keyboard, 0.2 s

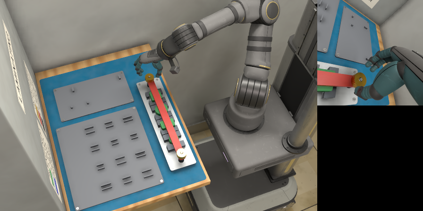R -33 1078 844, -1 100 0, -97 -1 24, 43, tips 13 11 104, 20 67 105, 5 67 105. Base. Camera 1980, 0 83 55, 100 0 0

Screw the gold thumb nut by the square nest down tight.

> d7 r27 s6 q5
